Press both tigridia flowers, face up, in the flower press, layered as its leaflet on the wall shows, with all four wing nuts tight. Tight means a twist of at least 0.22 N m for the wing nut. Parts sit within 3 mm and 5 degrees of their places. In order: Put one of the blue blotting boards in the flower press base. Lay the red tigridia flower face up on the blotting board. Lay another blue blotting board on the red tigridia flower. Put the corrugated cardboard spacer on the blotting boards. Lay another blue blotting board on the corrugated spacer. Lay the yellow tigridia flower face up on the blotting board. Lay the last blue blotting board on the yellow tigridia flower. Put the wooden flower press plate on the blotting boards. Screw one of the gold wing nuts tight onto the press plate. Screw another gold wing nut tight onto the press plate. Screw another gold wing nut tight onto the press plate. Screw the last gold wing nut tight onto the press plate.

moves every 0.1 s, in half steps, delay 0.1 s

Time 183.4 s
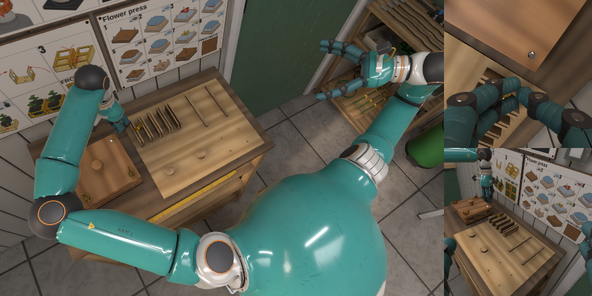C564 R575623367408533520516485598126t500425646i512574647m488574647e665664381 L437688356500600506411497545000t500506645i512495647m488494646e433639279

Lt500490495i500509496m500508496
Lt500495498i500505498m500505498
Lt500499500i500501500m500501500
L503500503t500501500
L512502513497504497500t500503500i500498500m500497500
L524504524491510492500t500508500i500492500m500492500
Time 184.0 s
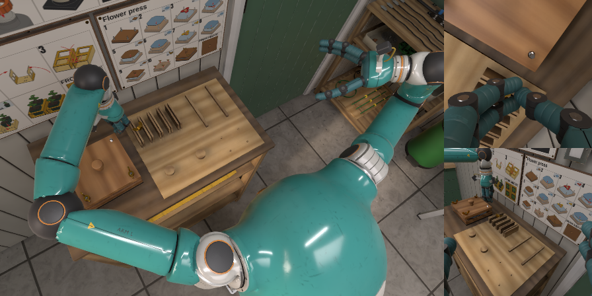C564 R575623367408533520516485598126t500425646i512574647m488574647e665664381 L437688356500600506411498545000t500505645i512496646m488496646e433639281

L534512536483518484500t500510501i500489500m500489501
L540522542477522480500t500509501m500491501
L537534539477522478500
L528536531481518479500i500497500
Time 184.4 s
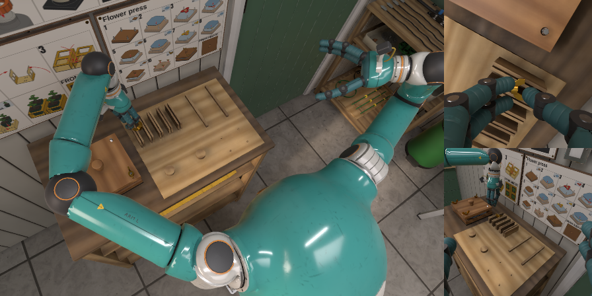C564 R575623367408533520516485598126t500425646i512574647m488574647e665664381 L445692364513599491419516556012t500515645i512487646m488486647e439643298

L516532518487512485500
L509526508493508492500
hold
hold
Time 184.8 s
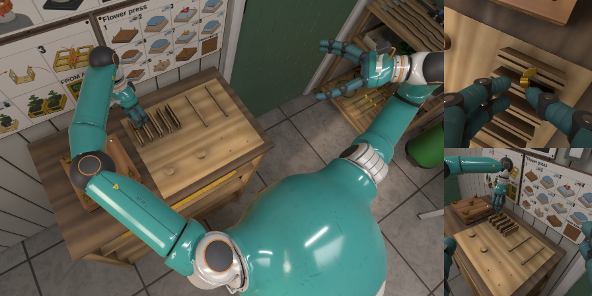C564 R575623367408533520516485598126t500425646i512574647m488574647e665664381 L449698367522596481426529561015t500517646i512485646m488485647e443647305

L500500500
hold
L498502501
L498508501500502500500
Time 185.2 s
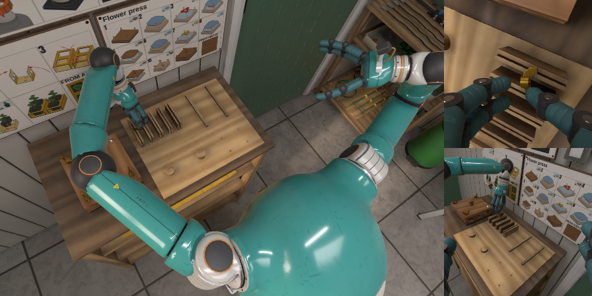C564 R575623367408533520516485598126t500425646i512574647m488574647e665664381 L449698367522596481426529561015t500517646i512485646m488485647e442647304

L498518501500504500500
L498524501500504500500
L500524500500506500500
L502520501500506500500
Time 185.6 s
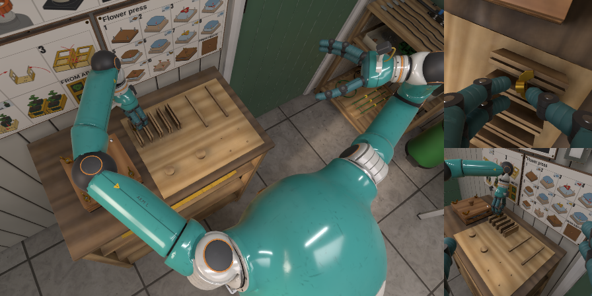C564 R575623367408533520516485598126t500425646i512574647m488574647e665664381 L448703368521596480428529563015t500517646i512485646m488485647e442649305

L502514501500506500500
L501510502500508500500
L502508501500510500500
L502506499500510500500
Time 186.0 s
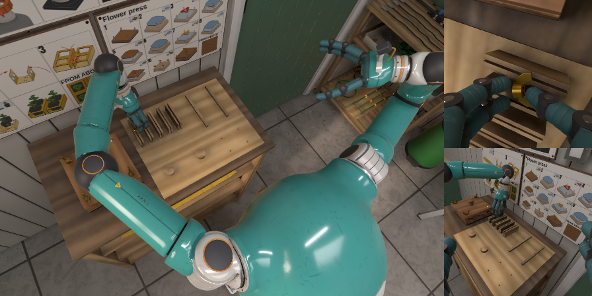C564 R575623367408533520516485598126t500425646i512574647m488574647e665664381 L449705368520596479432529568015t500516645i512485646m488485647e443651306

L502504499500510500500
hold
hold
L500500500500498500500
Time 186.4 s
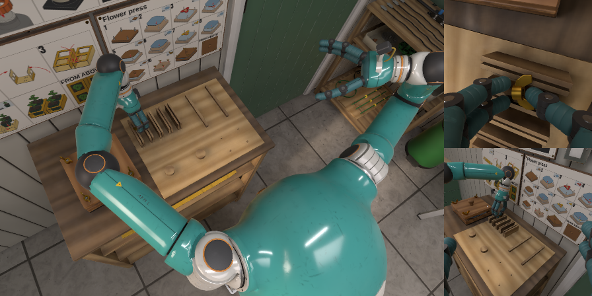C564 R575623367408533520516485598126t500425646i512574647m488574647e665664381 L449706368519596478435529571015t500516645i512485646m488485647e443651306

L500502500499486496500
L500502500498476494500
L500500500497484497500
hold
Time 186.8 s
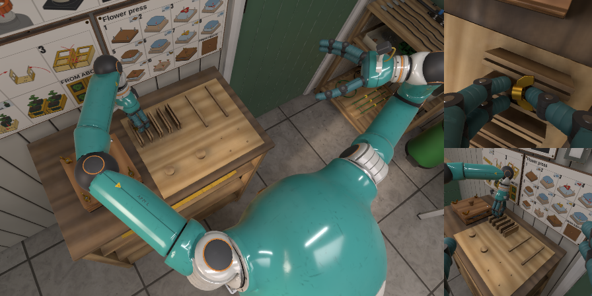C564 R575623367408533520516485598126t500425646i512574647m488574647e665664381 L449706368524595479429532563015t500516645i512485646m488485647e443651306

L500500500500498500500
hold
hold
Lt500496500i500503500m500505500
Lt500495500i500504500
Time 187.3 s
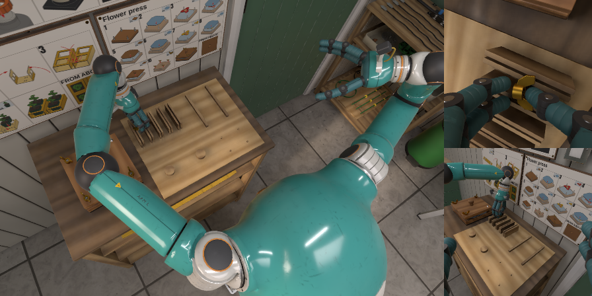C564 R575623367408533520516485598126t500425646i512574647m488574647e665664381 L449706368524595480428532562014t500516645i512485646m488485647e443651306

Lt500495500i500504500m500506500
Lt500495500i500504500m500506500
Lt500495500i500504500m500506499
Lt500500499i500499500m500507499
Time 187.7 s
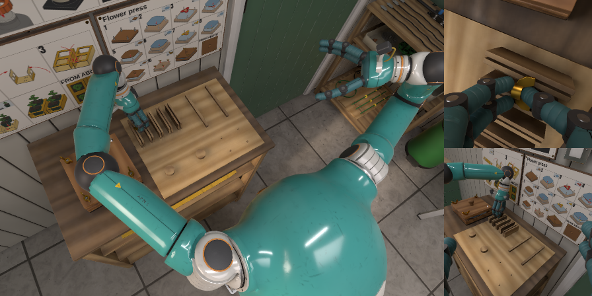C564 R575623367408533520516485598126t500425646i512574647m488574647e665664381 L449706368524595480428532562005t500511646i512488647m488489648e443651306

Lt500497498i500502499m500504498
Lt500494497i500505498m500505498
Lt500493497i500506497m500505497
Lt500494498i500506498
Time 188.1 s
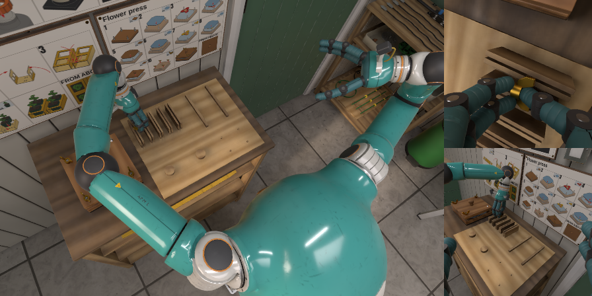C564 R575623367408533520516485598126t500425646i512574647m488574647e665664381 L449706368524595480428532562003t500510645i512488647m488491647e443651306

hold
hold
Li500506498
hold
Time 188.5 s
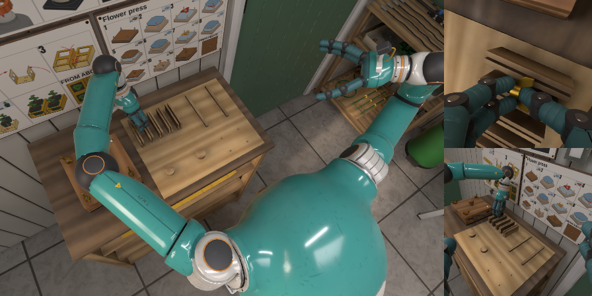C564 R575623367408533520516485598126t500425646i512574647m488574647e665664381 L449706368524595480428532562002t500509645i512489647m488492646e443651306

hold
L502488499501502502500
L505476494503504503500
L516480478511512507500t500497499i500502499m500502500
L528492462516520512500
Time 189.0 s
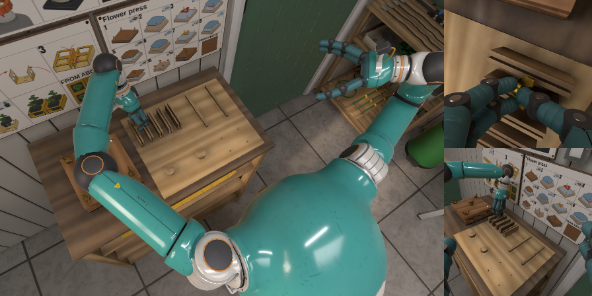C564 R575623367408533520516485598126t500425646i512574647m488574647e665664381 L450703367522596481429529565000t500506644i512491646m488495645e441649302

L537496449519524515500i500501500m500501500
L542498446522528516500t500498499i500503499
L543500443522530516500m500502499e475480430
L542504446522530516500e481482437
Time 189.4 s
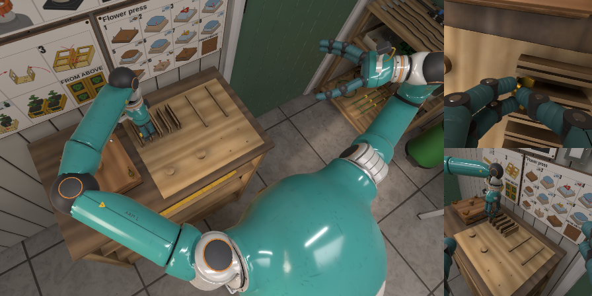C564 R575623367408533520516485598126t500425646i512574647m488574647e665664381 L458702356507600494441509581000t500506644i512491646m488495645e434645286

L533514457521528515500t500497499e486490448
L524524468521524513500e489500455
L515530479520520511500
L509532487519518507500
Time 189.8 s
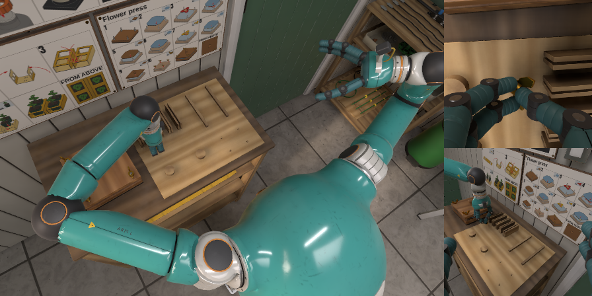C564 R575623367408533520516485598126t500425646i512574647m488574647e665664381 L464706348495599510459489590000t500505644i512491646m488495645e431645276

L507530489514516504500
L506524492512514505500
L503514497
hold
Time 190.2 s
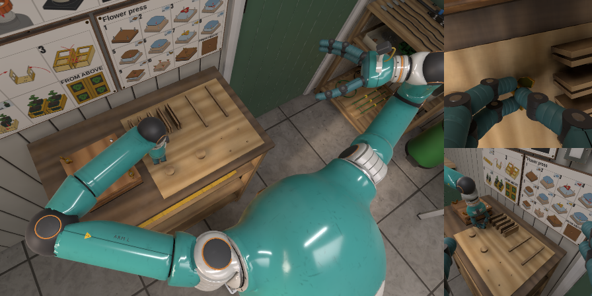C564 R575623367408533520516485598126t500425646i512574647m488574647e665664381 L466712346493597521470478593000t500505644i512491646m488495645e430647271

L500500500
hold
L500502500504500499500
L498504494518500499500
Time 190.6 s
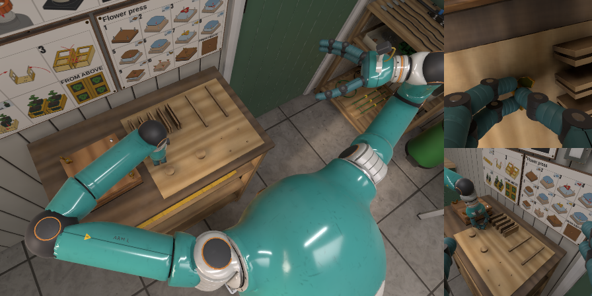C564 R575623367408533520516485598126t500425646i512574647m488574647e665664381 L466713346493597522469476592000t500505644i512491646m488495645e430647271

L499506490532500497500
L498506486538500495500
L498504488538500495500
L500502492524500497500m500502499
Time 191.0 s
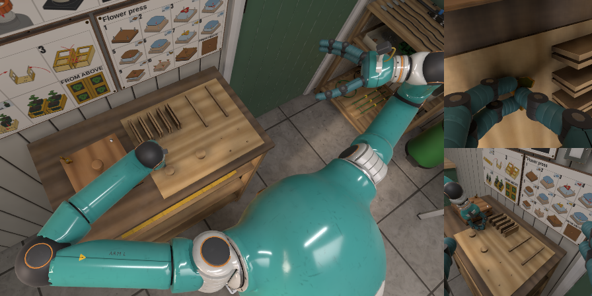C564 R575623367408533520516485598126t500425646i512574647m488574647e665664381 L465714344496588547468454583000t500505644i512491646m488495645e429647255

Lt500499500m500502500
hold
Lm500501500
hold
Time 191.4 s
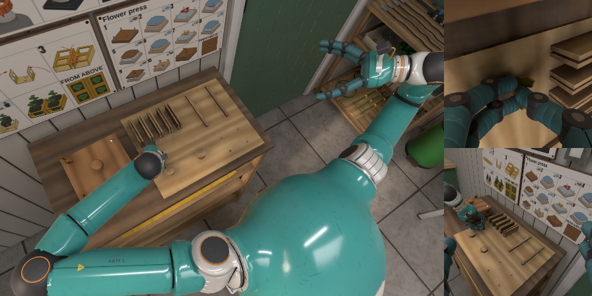C564 R575623367408533520516485598126t500425646i512574647m488574647e665664381 L465714344496586551468451581000t500506644i512491646m488496645e429647253

L500498500t500499500i500501500
L501498502498502501500t500501500i500499500m500499500
L499498502490504501500t500502500i500498500m500497500
L497498505479506500500t500504500i500496500m500496500
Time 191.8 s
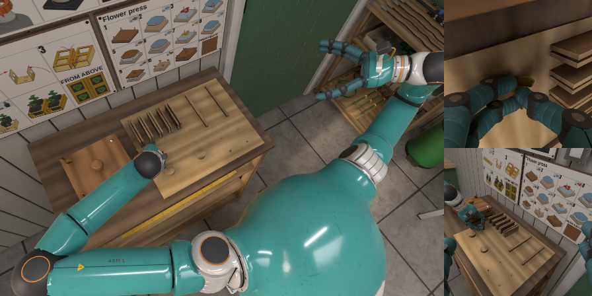C564 R575623367408533520516485598126t500425646i512574647m488574647e665664381 L465713344496588548469454583000t500506644i512490646m488495645e429647254

L498496507471508500500t500505500i500495500m500495500
L498496509466508500500t500511501i500491501m500489501
L498500509465510500500t500510501i500494500m500489501
L500506506465510500500t500508501i500496500
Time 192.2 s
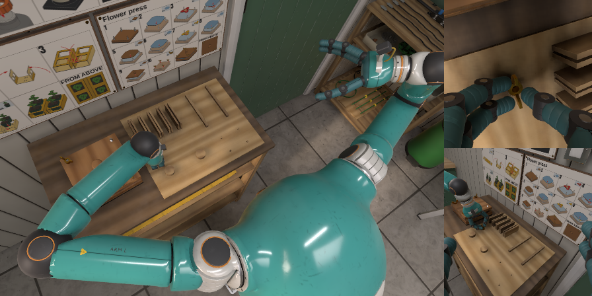C564 R575623367408533520516485598126t500425646i512574647m488574647e665664381 L465713345499597525475476594015t500516645i512483647m488486646e429647266

L500508506465510500500e510498568
L498508507465510500500
L498506507471508500500
L499506504479506500500
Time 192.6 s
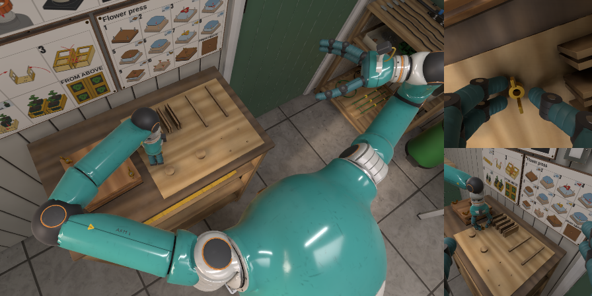C564 R575623367408533520516485598126t500425646i512574647m488574647e665664381 L465715346501600500482500598021t500520645i512481646m488482646e431648280

hold
L500502500498500501500
hold
hold
L500500500500478500500
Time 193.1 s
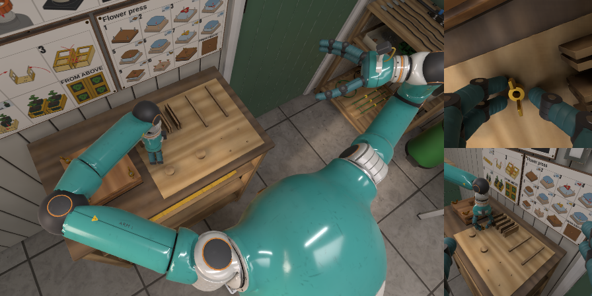C564 R575623367408533520516485598126t500425646i512574647m488574647e665664381 L465715346501600495484505599021t500520645i512481646m488481646e432648282

L498500501500456500500t500501500
L498500501499456498500
L500500500499466498500
L500500500500480500500
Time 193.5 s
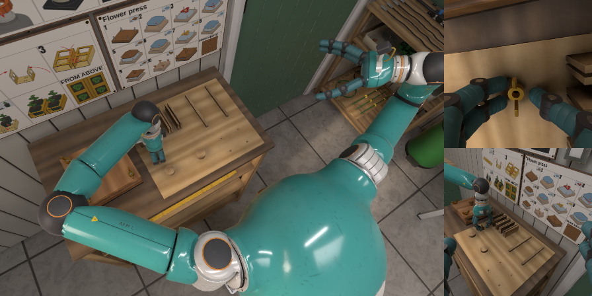C564 R575623367408533520516485598126t500425646i512574647m488574647e665664381 L465715346502600495458505590021t500520645i512481646m488481646e432648282

hold
hold
Lt500496500i500504500m500504500
Lt500495500m500505500
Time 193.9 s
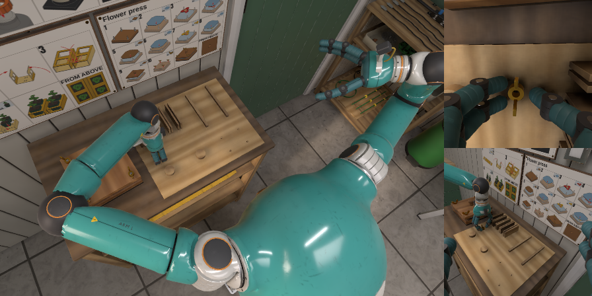C564 R575623367408533520516485598126t500425646i512574647m488574647e665664381 L465715346502600496452505588020t500520645i512482646m488482646e432648282

L500502500t500495500i500505500
Lt500495500i500505500m500505500
Lt500495500i500505500m500505500
Lt500495500i500505500m500505500
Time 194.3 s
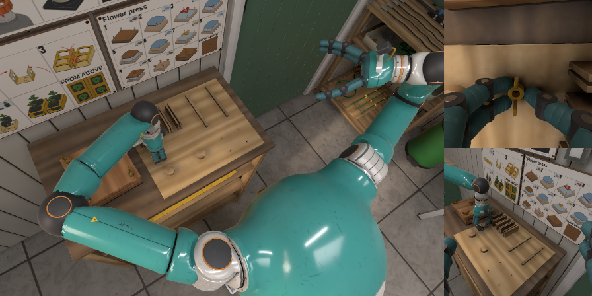C564 R575623367408533520516485598126t500425646i512574647m488574647e665664381 L465715346502600496453505588010t500514646i512487647m488487647e432648282

L500502500t500498499i500501499m500501499
Lt500495497i500504498m500504498
Lt500491496i500507497m500507497
Lt500489496i500508497m500508497
Lt500490496
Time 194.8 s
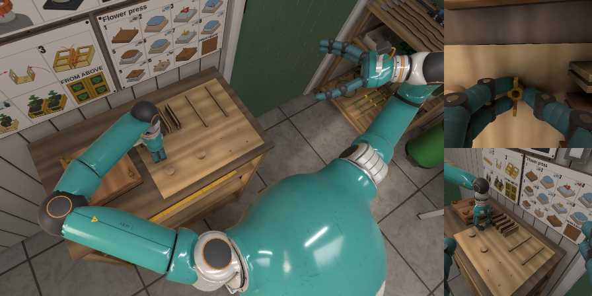C564 R575623367408533520516485598126t500425646i512574647m488574647e665664381 L464715346502600496453505588007t500513645i512489646m488489646e432648282

Lm500508497
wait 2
L500498500
L500486500
L500474500
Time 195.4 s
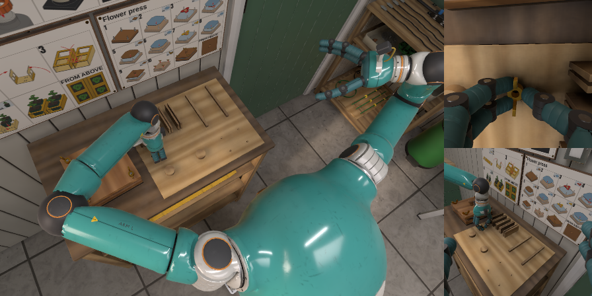C564 R575623367408533520516485598126t500425646i512574647m488574647e665664381 L465715346502600496453505588006t500512645i512489646m488489646e432648282

L500472500
L500476500
hold
L500496500
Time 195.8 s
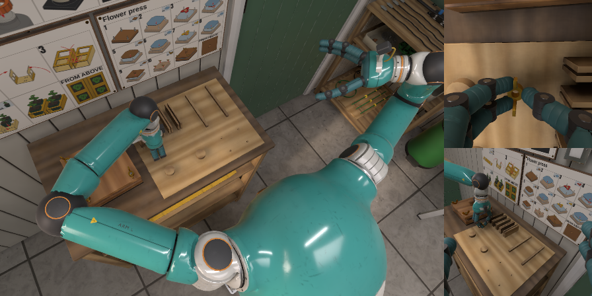C564 R575623367408533520516485598126t500425646i512574647m488574647e665664381 L465709346502600496453505588006t500512645i512489646m488489646e432646281

hold
hold
L496482501502496501500
L490460501505488503500
L472442504512478507500e501466475
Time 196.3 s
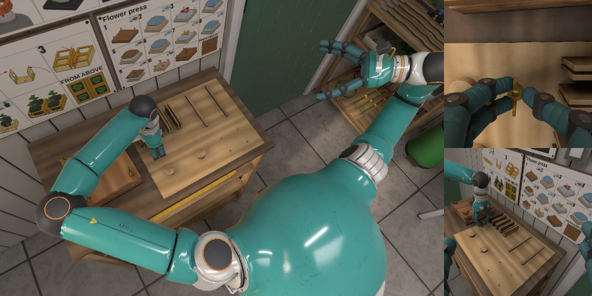C564 R575623367408533520516485598126t500425646i512574647m488574647e665664381 L464706346502600497450503587006t500512645i512489646m488489646e432644280

L450432509520470511500
L427432514517462507500
L412442518511456501500
L406460520498458494500
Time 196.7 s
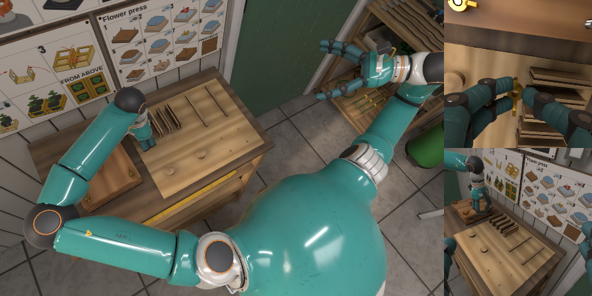C564 R575623367408533520516485598126t500425646i512574647m488574647e665664381 L451692349496600508430491571006t500512645i512489646m488489646e432639273

L410476519488464489500
L428502517484472488500
L448524514487478491500
L471534507490486495500
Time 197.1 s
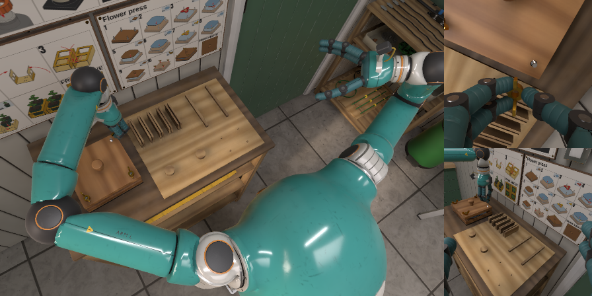C564 R575623367408533520516485598126t500425646i512574647m488574647e665664381 L434689353503600500414503551006t500512645i512489646m488489646e433640280

L490530501495490497500
L498518501
L500506500
hold
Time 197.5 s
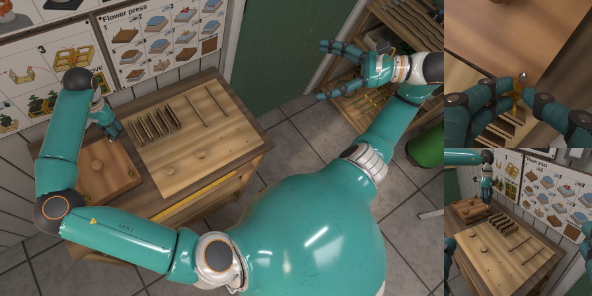C564 R575623367408533520516485598126t500425646i512574647m488574647e665664381 L431694353505600497411506545006t500512645i512489646m488489646e433642281

hold
L489508497
L482516495500502500500
L486516496
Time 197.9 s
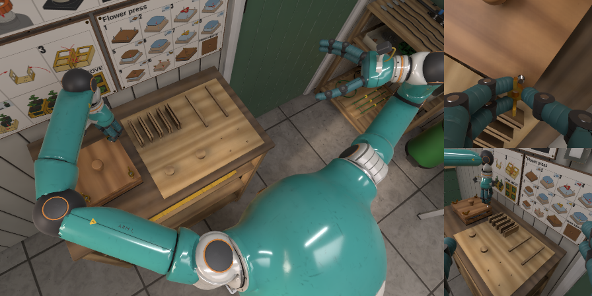C564 R575623367408533520516485598126t500425646i512574647m488574647e665664381 L429696352505600497412506546006t500512645i512489646m488489646e432643281

L496512499
L500510500
L500510500
L500508500
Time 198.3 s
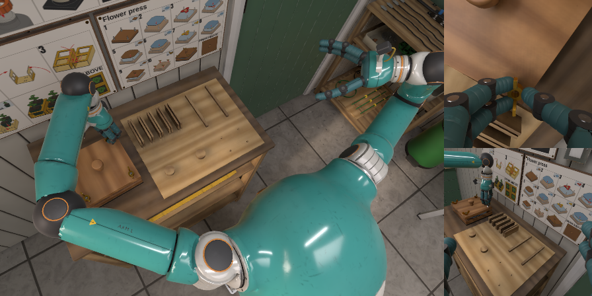C564 R575623367408533520516485598126t500425646i512574647m488574647e665664381 L428699352505600497412506546006t500512645i512489646m488489646e432644280

L500508500500502500500
L500506500500516500500
L501502502500536500500
L501502502500566500500
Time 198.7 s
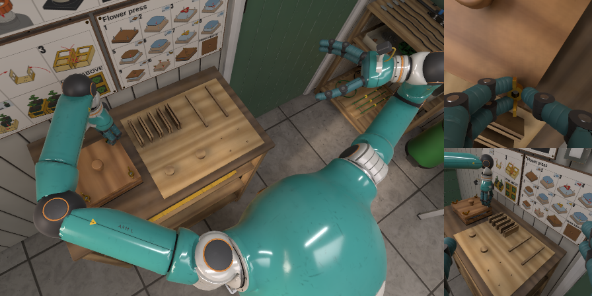C564 R575623367408533520516485598126t500425646i512574647m488574647e665664381 L429700352504600496419506558006t500512645i512488646m488489646e432645281

L502502501501592502500t500492497m500506497e501500504
L502502501501602502500i500508497
L502502501498602501500t500491497i500509497m500507498
L502502501498588501500t500492497i500508497m500506498
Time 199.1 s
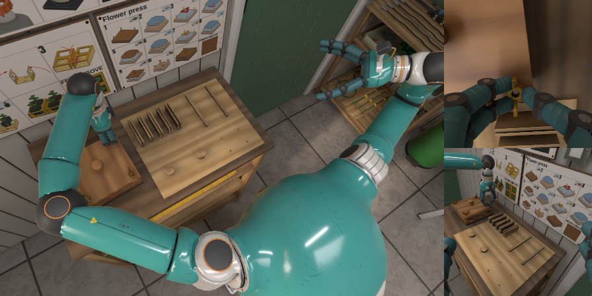C564 R575623367408533520516485598126t500425646i512574647m488574647e665664381 L429700353501600494479506597006t500512645i512488646m488490646e432645282

L502502501500568500500t500490496i500509497m500507498
L500502500500540500500t500491496
L500502500
hold
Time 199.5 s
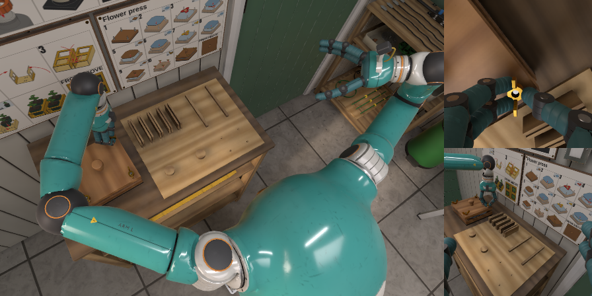C564 R575623367408533520516485598126t500425646i512574647m488574647e665664381 L429700353499600494512506599006t500512645i512488646m488490646e432646282

hold
L500502500502498499500t500495498i500505498m500503498
L499500496502496499500t500500501i500501500m500501500
L498500486506488498500t500502500i500498500m500499500
L501500475510478497500t500502499i500497500m500497500e491488457
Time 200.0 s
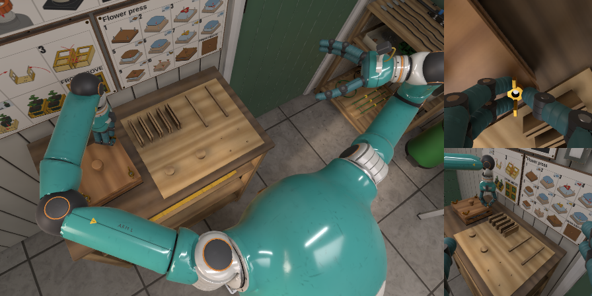C564 R575623367408533520516485598126t500425646i512574647m488574647e665664381 L429699352499600495510505599008t500514646i512488646m488489646e432645280

L524500476505462496500t500502499i500495500m500495500
L546500478501448498500t500502498i500492500m500491500
L539502463499440498500t500506498i500488500m500487500
L516500449499438498500t500508498
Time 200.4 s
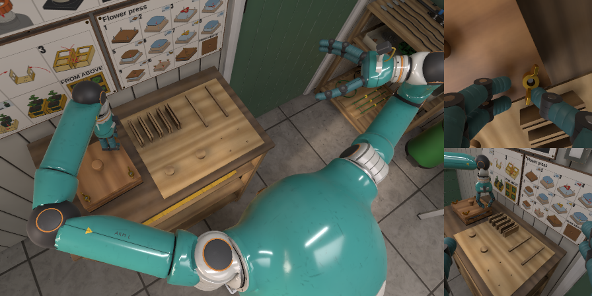C564 R575623367408533520516485598126t500425646i512574647m488574647e665664381 L435699348501600500479501598023t500523646i512482646m488483646e430643272

L484500459499440498500t500506498
L459500483499440498500t500502499
L457500523500438500500
L473502556500438500500t500502501
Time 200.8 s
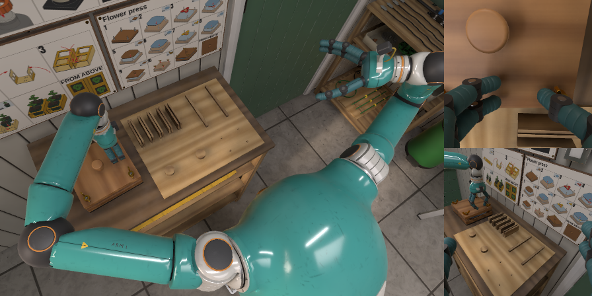C564 R575623367408533520516485598126t500425646i512574647m488574647e665664381 L432699341501600500437501578036t500528644i512474646m488474646e430643269

L511502570500440500500
L545500560500444500500t500502501e513498557
L560500520502466499500t500501501e506492519
L556500479t500499501e498488480
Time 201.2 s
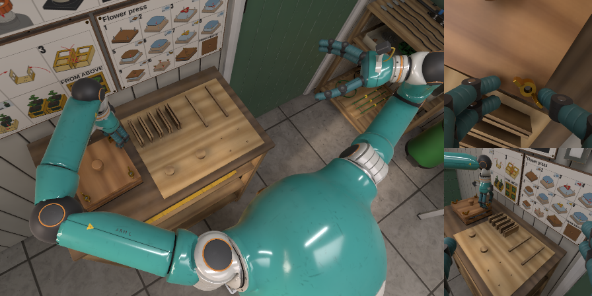C564 R575623367408533520516485598126t500425646i512574647m488574647e665664381 L435700354501600500411501545040t500531645i512474646m488474646e432643279

L525500451t500496500
L491500442t500494500
L457500461t500494499
L439502491t500496500
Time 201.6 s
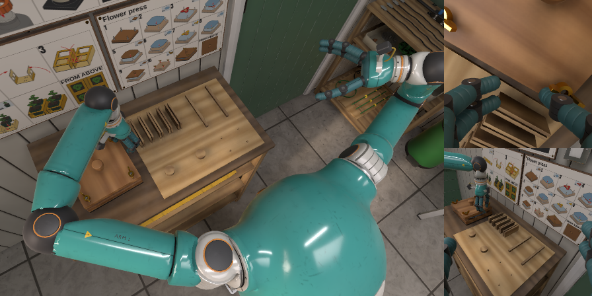C564 R575623367408533520516485598126t500425646i512574647m488574647e665664381 L439700345501600501410500544036t500527645i512474646m488474646e430642270

L450502530
L477502555t500502501
L516502554t500504501
L548500536500500500500t500504500
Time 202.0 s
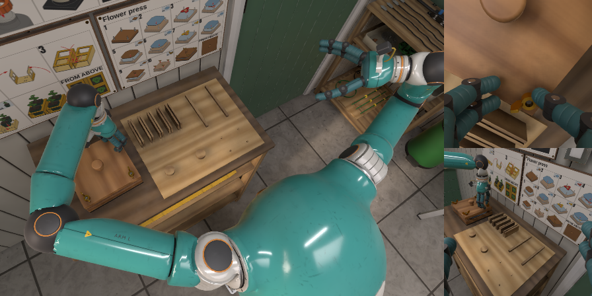C564 R574623367408533520516485598126t500425646i512574647m488574647e665664381 L431700351502600500410501543033t500525645i512474646m488474646e431644278

L558498497t500502500
L547500463
L511500447
L474500447t500496499
